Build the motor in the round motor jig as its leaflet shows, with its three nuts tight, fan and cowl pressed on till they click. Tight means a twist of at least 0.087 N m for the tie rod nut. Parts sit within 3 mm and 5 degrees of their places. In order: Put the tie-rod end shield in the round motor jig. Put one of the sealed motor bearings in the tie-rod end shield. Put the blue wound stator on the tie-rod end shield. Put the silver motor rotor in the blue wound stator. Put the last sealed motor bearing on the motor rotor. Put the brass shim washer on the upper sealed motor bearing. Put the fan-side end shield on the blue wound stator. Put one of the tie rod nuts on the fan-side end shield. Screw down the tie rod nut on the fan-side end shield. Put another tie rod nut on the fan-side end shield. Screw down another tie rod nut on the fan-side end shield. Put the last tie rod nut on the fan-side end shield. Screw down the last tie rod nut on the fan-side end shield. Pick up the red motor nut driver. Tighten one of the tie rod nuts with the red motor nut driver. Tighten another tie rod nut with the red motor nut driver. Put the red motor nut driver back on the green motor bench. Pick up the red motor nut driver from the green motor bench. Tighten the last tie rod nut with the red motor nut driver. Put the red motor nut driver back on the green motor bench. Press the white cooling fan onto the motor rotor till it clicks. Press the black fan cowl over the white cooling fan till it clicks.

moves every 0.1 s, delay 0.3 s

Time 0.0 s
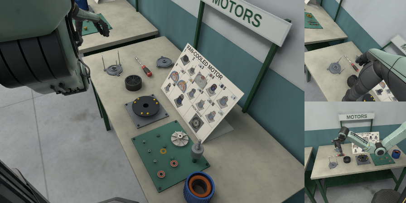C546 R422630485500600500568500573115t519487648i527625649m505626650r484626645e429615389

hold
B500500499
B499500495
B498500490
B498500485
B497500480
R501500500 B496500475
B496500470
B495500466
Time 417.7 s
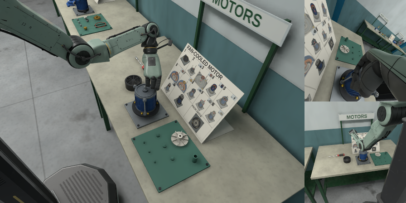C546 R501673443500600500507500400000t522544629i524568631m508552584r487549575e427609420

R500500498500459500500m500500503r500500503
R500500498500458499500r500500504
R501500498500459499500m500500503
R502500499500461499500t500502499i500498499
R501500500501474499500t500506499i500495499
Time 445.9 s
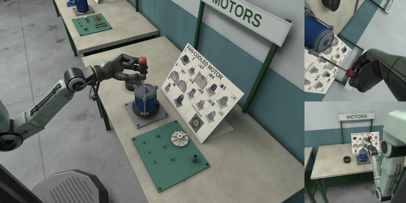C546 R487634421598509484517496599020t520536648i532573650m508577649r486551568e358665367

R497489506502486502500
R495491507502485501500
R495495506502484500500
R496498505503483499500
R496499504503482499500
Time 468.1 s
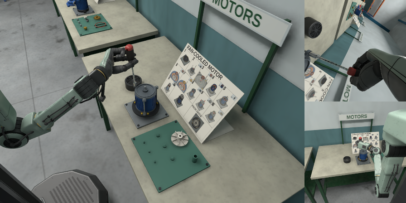C546 R476633444593509535466487593007t521543646i530567648m508571647r486552567e362666369

R496501501499511502500t504532486i497486494
R497501500498504502500
R497501500497497502500
R498502499496494502500
R498502499496493502500
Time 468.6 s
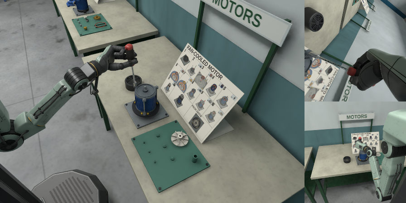C546 R476633444598509517484489598006t521542647i530566648m507569647r486552566e359665366

hold
hold
hold
Rt502532485m500490495
R499502500
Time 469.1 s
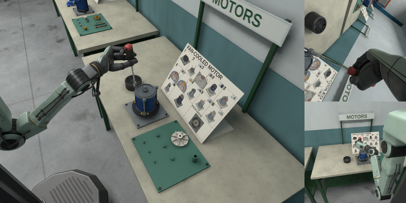C546 R476633445596509525475493597005t521543647i530567648m507569647r486552566e360666368

R504502501498505506500
R510502502497510510500
R509503501498513509500
R504503500499514505500
R499502500499511503500
hold
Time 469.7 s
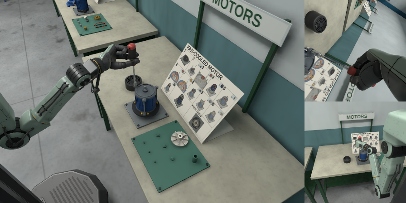C546 R479634445598516514487493599004t521544647i530566648m507569647r486552566e365666369

R499501499500502502500
hold
hold
R498502500499506503500
R499502500499510503500t501530486m500491496
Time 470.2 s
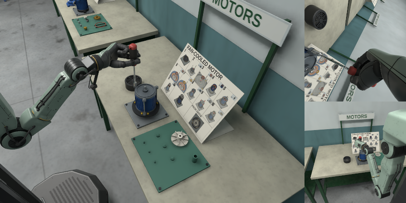C546 R480634444599516505496493600004t521544647i530566648m507569647r486552565e364666369

R499501500500508503500
hold
hold
hold
R498502500499496504500
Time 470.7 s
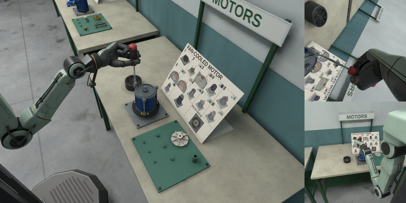C546 R480634444599515496505493600003t521545647i530566648m508569647r486551565e364666369

R499502500499490504500
R499502499500488504500
R499501500500488504500
R499501501499489503500
hold
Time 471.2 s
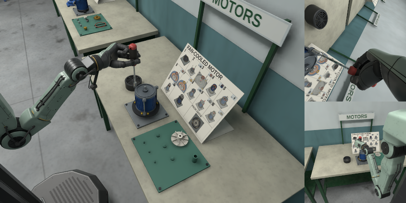C546 R480634444598516509492494599003t520545647i530566648m508568647r486552566e364666369

R498501500500498503500
hold
hold
R498501500500504499500
R498501499500509495500
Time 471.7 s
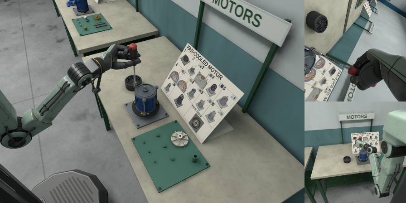C546 R480634444597516518482494598003t521545647i530566648m508568647r486552566e365666370

R498500499500510496500
R498500500500510499500
R500500500500511501500t500527487
R500500500500510501500
R499499500500506501500
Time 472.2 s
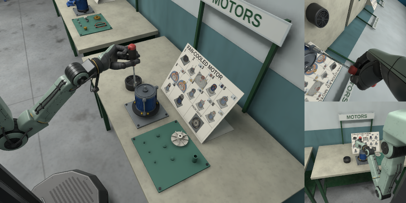C546 R479634444599509505496495600001t521547646i530565648m508568647r486552567e362666367

hold
hold
R501500499500506499500
R502500499500510498500
R501500500500510499500t498526488m499491495
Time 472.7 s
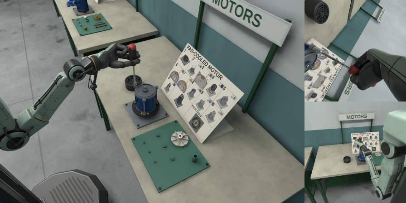C546 R479634443600509496504494600001t521547646i530565648m508568647r486552567e362666367

R500500500500510500500
hold
hold
hold
R500500499500498503500
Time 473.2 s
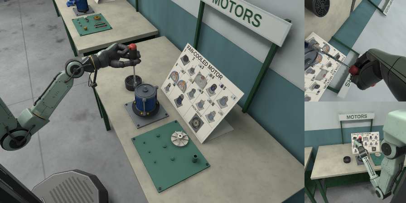C546 R480634443598504483517493598000t521548646i530564648m507568647r486552567e364666368

R500500499499493503500
R500500499499490503500
R500500500500490502500
R500499500501491502500
R499498500500494502500t498527488i497485495m500489496
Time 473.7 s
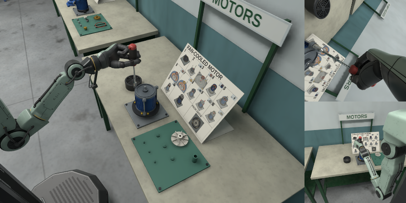C546 R480634443600505493507495600000t521548646i530565648m507567647r486552567e362666367

R499496500500497501500
R499495500
R499494499
R500492499
R501490500500500501500
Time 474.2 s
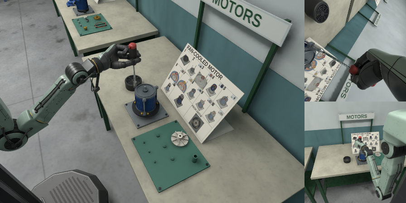C546 R480632444600505503497494600000t520548646i530565649m508566648r486552568e362666367

R500490500
R500491500
R500495500
hold
R500499500
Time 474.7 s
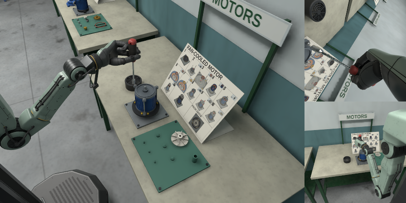C546 R480628444600506503497494600000t519548646i530564648m508566648r486552568e364666369

hold
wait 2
R500495504500500502500i497485493m499489494
R501492511500501504500
R502498524502503510500
R503507535504504517500i497487494
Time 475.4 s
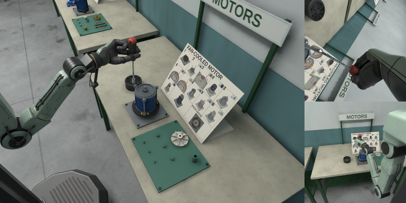C546 R480626444600507503497494600000t519548646i530564648m508566648r486552568e365666370

R503512540507506521500
R503514540510507524500
R503516540511508524500
R504518539511510523500
R505521539511511523500
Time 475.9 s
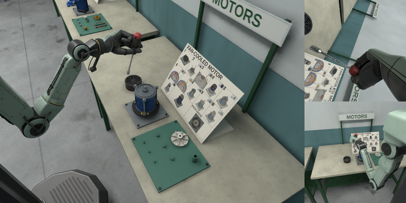C546 R481632462592538496510485598000t519548646i530563647m508566647r486552568e381664385

R505523539511511523500
R505525539511512522500
R505527538511513522500
R505530538511514521500
R505532538510515520500
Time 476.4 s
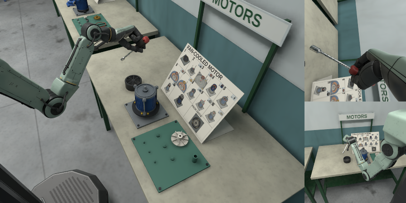C546 R483646483566574490540477589000t519548646i530563647m508566647r486552568e393656404

R505535537510516520500
R506536536510516519500
R505536533509515517500
R505534530508515515500
R504531527508514513500
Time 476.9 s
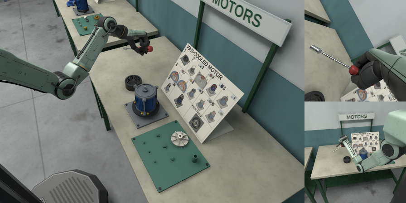C546 R484665504530595491572484568000t519548646i530563647m508566647r486552568e402645420

R503529523507512511500
R504528521506511510500t501527488i497488495m499489494
R503528516504508507500
R502530508503504503500
R500530503502502501500
